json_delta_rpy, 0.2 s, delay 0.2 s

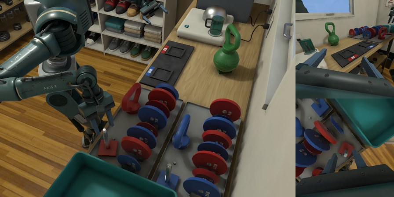R 162 -515 1000, 12 -22 -97, -88 -48 0, 48. L 534 270 974, 34 -94 -9, -89 -29 -35, 110. Base. Camera 214 -1071 1712, 13 68 -72, 98 -19 0

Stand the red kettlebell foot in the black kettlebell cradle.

{"right": {"position": {"x": -0.4, "y": 0.6, "z": -22.5}, "rotation": {"roll": 0.2, "pitch": 0.0, "yaw": 0.0}}}
